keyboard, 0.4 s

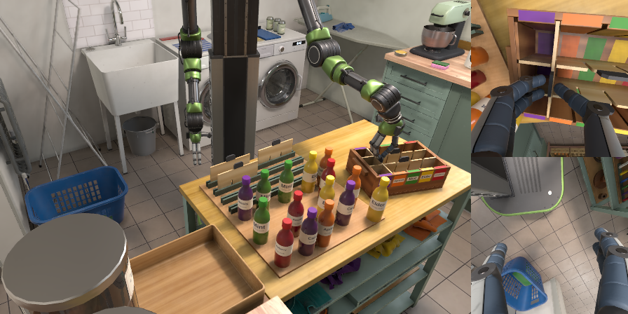R -189 1035 1548, 1 100 -9, 15 -9 -98, 126, tips 0 -75 146, 12 74 147, -12 74 147. L 561 741 1133, -12 99 -5, 97 13 22, 13, tips 0 15 145, 12 -14 146, -12 -14 147. Base. Camera 1731, 1 56 83, 100 -1 0

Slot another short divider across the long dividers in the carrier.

L> a80 r21 w23 e15 l1 z2 index 0 -1 0
